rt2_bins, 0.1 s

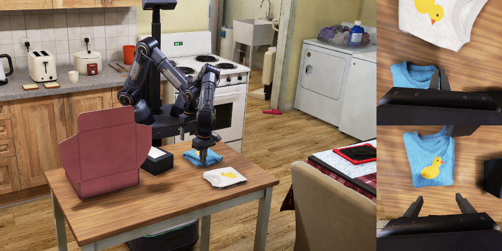R 421 -23 102, -1 0 -100, 16 -99 0, 83. L 586 -39 43, 0 0 -100, 16 -99 0, 3. Base. Camera 2046 -980 943, -80 47 -38, 49 87 3

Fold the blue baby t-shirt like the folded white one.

0 128 128 128 128 128 128 64 128 129 127 128 128 128 242 128 128 128
